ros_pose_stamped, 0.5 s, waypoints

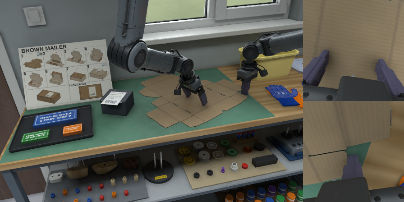R 330 -230 813, 0 0 -100, 47 -89 0, 0. L 319 19 820, 20 -37 -91, -88 -47 0, 94. Base. Camera -637 348 1376, 87 -10 -49, -15 -99 -6
right_pose: {position: {x: 0.3300, y: -0.2305, z: 0.8128}, orientation: {x: -0.971, y: -0.240, z: -0.001, w: 0.001}}
right_gripper: {position: 0.0000}
left_pose: {position: {x: 0.3193, y: 0.0189, z: 0.8196}, orientation: {x: 0.836, y: -0.504, z: 0.184, w: 0.111}}
left_gripper: {position: 0.0940}
base: {forward: 0.0000, left: 0.0000, turn_left: 0.000}

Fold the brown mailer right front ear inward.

right_pose: {position: {x: 0.2767, y: -0.2281, z: 0.8126}, orientation: {x: -0.991, y: -0.135, z: 0.002, w: 0.002}}
left_pose: {position: {x: 0.3188, y: 0.0173, z: 0.8158}, orientation: {x: 0.779, y: -0.590, z: 0.171, w: 0.129}}
base: {forward: 0.0001, left: 0.0000, turn_left: 0.000}
